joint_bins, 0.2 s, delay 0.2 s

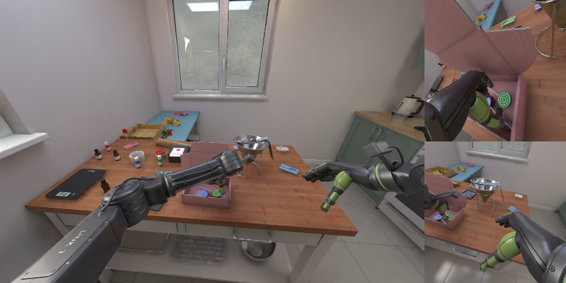R joints 53 79 -34 120 86 -65 54, 449 -272 193, 4 50 -86, 100 -8 0, 96, tips 15 -12 123, 21 106 124, 4 106 125, -13 107 122, -28 104 102. L joints 77 6 -77 73 37 -101 94, 585 20 47, 0 0 -100, -83 -56 0, 35, tips 15 -12 111, 15 -81 112, 6 -44 72, -10 -41 63, -22 -40 57. Torso joints 319. Base. Camera 113 4 521, 88 6 -47, 7 -100 0

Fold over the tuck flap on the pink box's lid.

128 128 128 128 128 128 128 255 128 128 128 128 128 128 128 128 128 128 128 128 128 128 128 141 131 122 137 143 123 135 93 128 128 128 128 128 128 128 128 128 128 129 129 128 128 128 128 128 128 128
